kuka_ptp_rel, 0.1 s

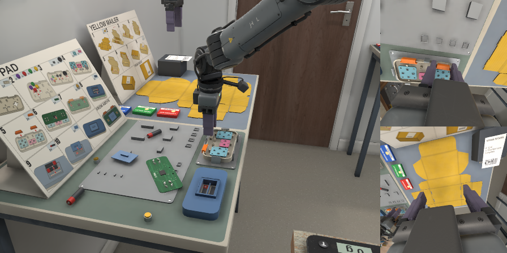R joints -9 -7 13 111 -25 -102 10, 370 -268 257, 0 0 -100, 0 -100 0, 94. L joints -24 21 -35 91 -11 -56 49, 152 131 43, 0 -10 -100, -1 -100 10, 37. Torso joints 744. Base. Camera 9 964 470, 21 -87 -45, -97 -24 0

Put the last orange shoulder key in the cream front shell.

L: PTP_REL {A1 0.09, A2 -0.06, A3 -0.06, A4 -0.25, A5 0.06, A6 0.15, A7 -0.05}
L: GRIP(31.7)
